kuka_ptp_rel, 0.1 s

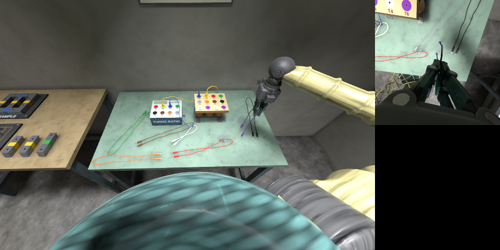R joints 145 95 38 127 88 94 57, 496 -506 281, -1 1 -100, -40 -92 0, 3. Torso joints 789. Base. Head -16 53. Camera 122 -22 809, 58 -17 -80, -28 -96 0

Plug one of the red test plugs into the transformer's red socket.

PTP_REL {A1 -0.90, A2 0.69, A3 -0.92, A4 0.05, A5 -1.63, A6 -1.26, A7 1.17}
GRIP(0.0)
